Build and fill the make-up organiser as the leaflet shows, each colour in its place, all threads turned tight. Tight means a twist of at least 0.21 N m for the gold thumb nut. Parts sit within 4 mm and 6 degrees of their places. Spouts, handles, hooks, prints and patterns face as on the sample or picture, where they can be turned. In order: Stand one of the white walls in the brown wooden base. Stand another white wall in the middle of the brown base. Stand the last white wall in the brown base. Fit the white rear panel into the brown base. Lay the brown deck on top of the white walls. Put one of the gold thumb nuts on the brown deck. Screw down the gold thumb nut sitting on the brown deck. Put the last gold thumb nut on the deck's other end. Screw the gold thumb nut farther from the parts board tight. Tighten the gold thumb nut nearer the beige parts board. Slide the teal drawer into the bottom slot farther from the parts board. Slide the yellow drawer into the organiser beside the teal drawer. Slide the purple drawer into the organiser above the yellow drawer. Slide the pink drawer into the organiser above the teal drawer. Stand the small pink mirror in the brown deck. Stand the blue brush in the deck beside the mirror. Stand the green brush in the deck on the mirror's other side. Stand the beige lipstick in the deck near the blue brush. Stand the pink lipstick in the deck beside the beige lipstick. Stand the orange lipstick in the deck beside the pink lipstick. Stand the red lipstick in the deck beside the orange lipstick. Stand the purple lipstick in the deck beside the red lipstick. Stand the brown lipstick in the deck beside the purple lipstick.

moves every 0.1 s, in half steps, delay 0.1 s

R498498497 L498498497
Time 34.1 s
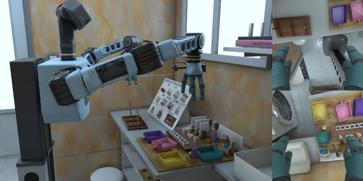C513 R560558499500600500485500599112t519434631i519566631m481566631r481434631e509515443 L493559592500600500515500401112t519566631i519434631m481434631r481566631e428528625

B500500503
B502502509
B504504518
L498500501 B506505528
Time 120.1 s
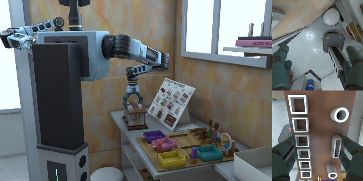C513 R494608636500600500597500523088t519449631i519553631m481553631r481449631e533531574 L376528647500600500594500465112t519566631i519434631m481434631r481566631e316498606

Rt500491500i500508500m500507500r500492500
Rt500495500i500503500m500503500r500495500
Ri500499500
R501494497t500501500i500498500
R501482497
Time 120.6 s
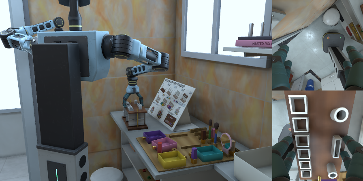C513 R494607636500600500597500523102t519441631i519559631m481559631r481442631e533531574 L376528647500600500594500465112t519566631i519434631m481434631r481566631e316498606

R502468496
R501462497
R501466497
hold
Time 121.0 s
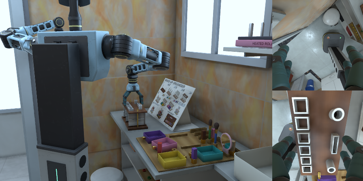C513 R494603636500600500597500523100t519442631i519558631m481559631r481442631e535529573 L376528647500600500594500465112t519566631i519434631m481434631r481566631e316498606

R501490497
hold
hold
hold
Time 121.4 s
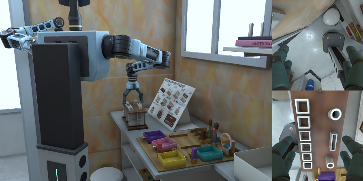C513 R494601636500600500597500523100t519442631i519558631m481559631r481442631e535528573 L376528647500600500594500465112t519566631i519434631m481434631r481566631e316498606

R502488496t500510500i500491500m500490500r500510500
R503478493t500512500i500489500m500488500r500512500
R511474476t500512500i500489500m500488500r500512500
R522478453t500512500i500489500m500488500r500512500
R539488419t500512500i500489500m500488500r500512500
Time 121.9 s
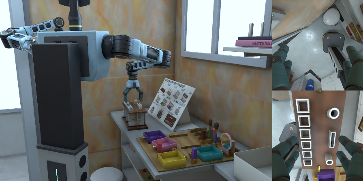C513 R495598635500600500597500523080t519453631i519549631m481549631r481452631e536527572 L376529647500600500594500465112t519566631i519434631m481434631r481566631e316498606

R554494390t500512500i500489500m500488500r500512500
R565502367t500512500i500489500m500488500r500512500
R571506354t500512500i500489500m500488500r500512500
R572512348t500512500i500488500m500488500r500512500
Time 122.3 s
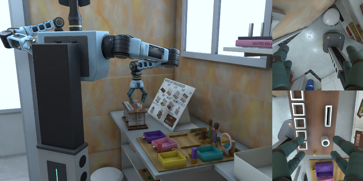C513 R502597619500600501597499523053t519467631i519537632m481535631r481465631e546525558 L376528647500600500594500465112t519566631i519434631m481434631r481566631e316498606

R572514348497498499500t500512500i500488500m500488500r500512500
R570518349t500505500i500487500m500487500r500513500
R573522350497496499500t500505500i500492500m500494500r500506500
R572530352t500503500i500493500m500494500r500506500
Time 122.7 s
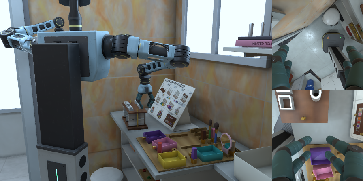C513 R515599594500600501597499524026t519481631i519523632m481521631r481479631e553520532 L376528647500600500594500465112t519566631i519434631m481434631r481566631e316498606

R572536352t500504499i500494498m500495498r500505498
R569542355t500510496i500484494m500484494r500516494
R566544354500498500500t500501500i500498500m500499500r500501500
R563542353i500502501e453442404
